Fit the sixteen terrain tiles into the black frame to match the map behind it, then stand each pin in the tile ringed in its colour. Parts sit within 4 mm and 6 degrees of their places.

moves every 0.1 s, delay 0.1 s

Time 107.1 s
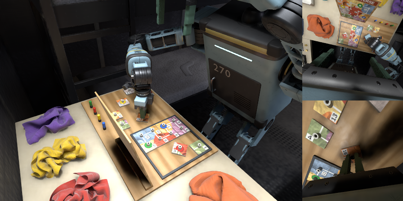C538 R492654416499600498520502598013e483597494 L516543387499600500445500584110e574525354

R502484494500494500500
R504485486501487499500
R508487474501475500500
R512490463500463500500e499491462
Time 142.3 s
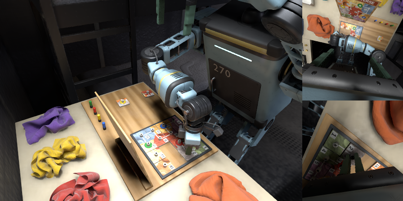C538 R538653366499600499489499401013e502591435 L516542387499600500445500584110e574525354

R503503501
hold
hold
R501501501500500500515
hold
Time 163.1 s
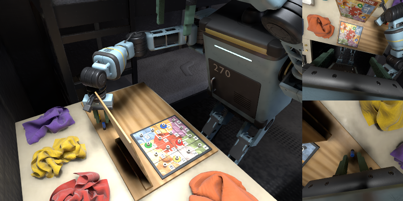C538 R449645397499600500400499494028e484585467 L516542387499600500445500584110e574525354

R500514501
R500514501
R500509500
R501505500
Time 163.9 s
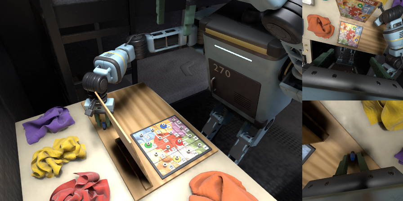C538 R450651398499600500400499494026e484588467 L516542387499600500445500584110e574525354

hold
hold
hold
hold
R500491499
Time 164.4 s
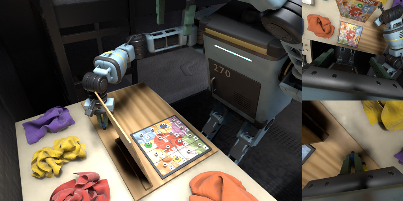C538 R450651398499600500400499494012e484588467 L516542387499600500445500584110e574525354

R501482500
R507480500500503500500
R515484501500506500500
R529489501500510500500
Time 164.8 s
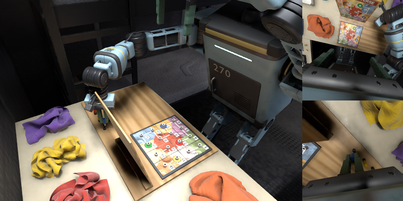C538 R453643398498600499400498498012e483585470 L516542387499600500445500584110e574525354

R543493502500514500500e496496519
R551496502500517499500e497497517
R554497502500519499500
R556498502500519499500
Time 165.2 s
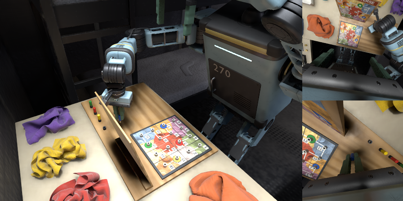C538 R471641399499600499402499520012e482584476 L516542387499600500445500584110e574525354

R556500502500519499500
R556502502500519499500
R555503501500519499500e501504494
R553504501500518500500e502503490
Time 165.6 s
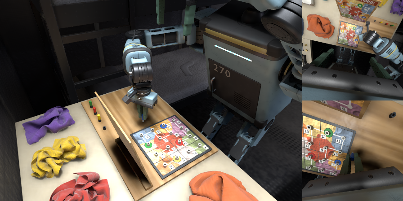C538 R499641400499600498413500550012e482586477 L515543387499600500445500584110e574525354

R548504501500517500500
R535502501500513499500
R521501501501508499500
R509503500
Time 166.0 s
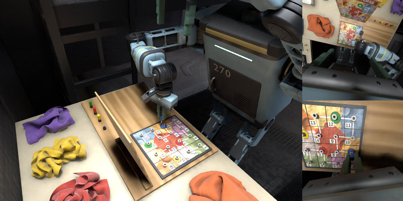C538 R515642401499600499425500566012e483588473 L516543387499600500445500584110e574525354

R503507500
R500506500
hold
R500501500
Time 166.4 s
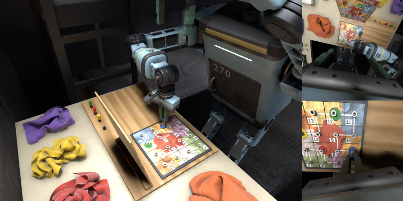C538 R516644401500600499425500566012e483589472 L516543387499600500445500584110e574525354

hold
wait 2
R500500501
R500502502
R500505501
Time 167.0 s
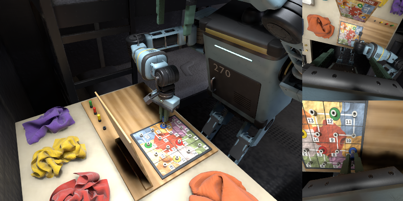C538 R516645401500600499425500566012e483590473 L516542387499600500445500584110e575525354

R500508500
R500509500499500500500
R500508500
R500504500
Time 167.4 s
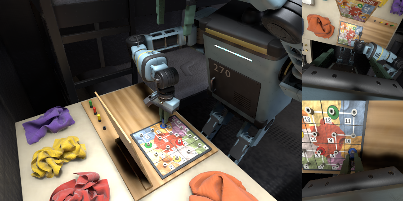C538 R516648402500600498425501566012e483592473 L516543387499600500445500584110e574525354

hold
hold
R500500500500500500516
hold
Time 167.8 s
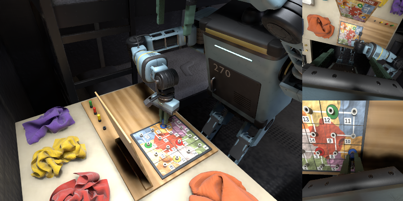C538 R516649402500600498425501566013e483592473 L516542387499600500445500584110e575525354

hold
hold
hold
hold
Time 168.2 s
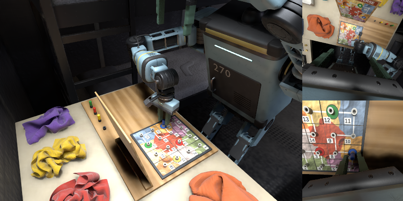C538 R516649402500600498425501566028e483592473 L516542387499600500445500584110e575525354

hold
hold
hold
hold
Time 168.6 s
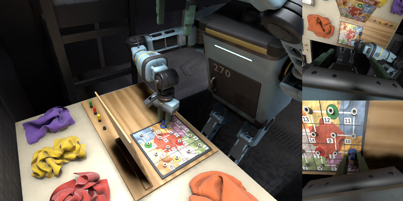C538 R516649402500600498425501566028e483592473 L516542387499600500445500584110e575525354

hold
R500488500
R499478500
R493484502
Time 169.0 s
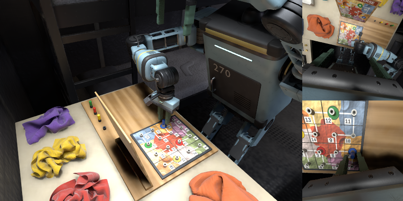C538 R515644402499600498425501566028e483589473 L516542387499600500445500584110e575525354

R484496505
R468500509
R454500512e496493524
R446501515e497492526
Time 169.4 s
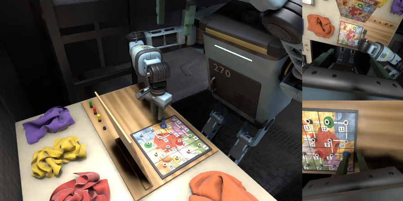C538 R505643404500600498425501566028e482589478 L516543387499600500445500584110e574525354

R443500516
R443500516
R443501516501500500500
R442501516
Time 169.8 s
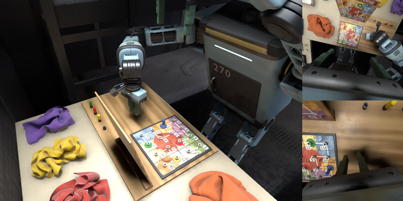C538 R477643411500600499425500566028e481586490 L516543387499600500445500584110e574525354

R442501516
R443501517
R444501516e499495496
R446500514
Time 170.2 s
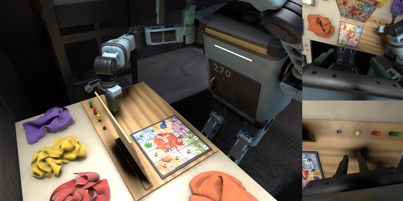C538 R451644418500600500425500566028e481585490 L516543387499600500445500584110e574525354

R450500512
R464500509
R479501505
R490503502
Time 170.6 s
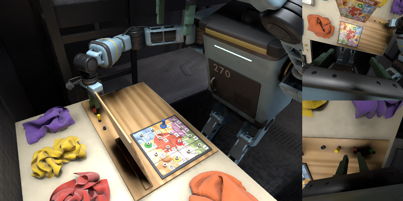C538 R434644423499600500425500566028e481585485 L515542387499600500445500584110e574525354

R497506500
R500505500
R500502500
hold
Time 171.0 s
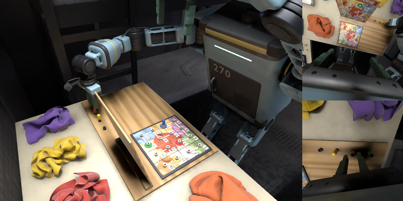C538 R433645423499600500425499566028e481586484 L516542387499600500445500584110e574525354

hold
R500507500
R500514500
R500514500500501501500
R500510500
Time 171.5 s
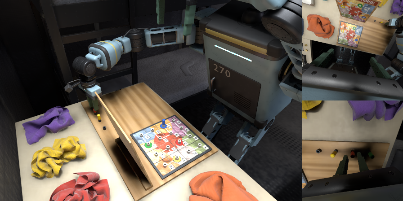C538 R433649423499600500425499566028e481588484 L516543387499600500445500584110e574525354

R500505500
hold
hold
R500500500500500500479
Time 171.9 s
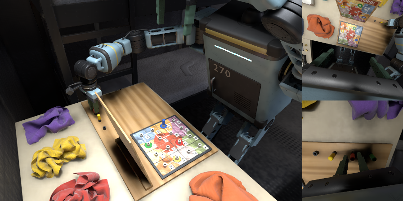C538 R433651423498600500426499567028e481588484 L516542387499600500445500584110e574525354

hold
hold
hold
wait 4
R500491500
